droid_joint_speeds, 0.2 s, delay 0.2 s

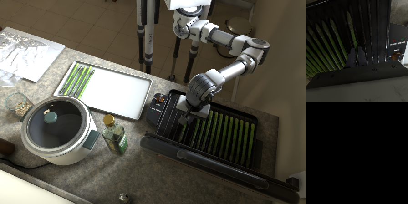R joints -36 103 74 100 75 100 147, 715 -142 1012, 4 -3 -100, -56 -83 1, 9. Torso joints 577. Base. Camera 1008 -378 1756, -47 14 -87, 24 97 3

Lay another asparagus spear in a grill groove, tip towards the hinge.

[0.00, 0.00, 0.00, 0.00, 0.00, 0.00, 0.00, 0.93, 0.000, 0.000, 0.000, 0.00]
